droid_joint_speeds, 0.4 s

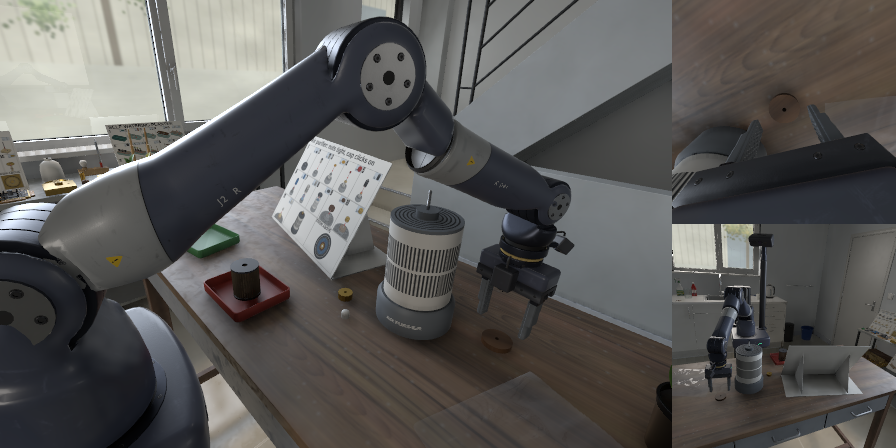R joints 19 66 47 0 67 -13, 644 -199 55, -1 0 -100, -10 -100 1, 68. Torso joints 570. Base. Camera 104 -372 438, 59 70 -40, 77 -64 3

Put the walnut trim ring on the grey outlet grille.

[0.00, 0.02, 0.01, 0.00, -0.03, 0.00, 0.38, 0.000, 0.000, 0.000, 0.000]
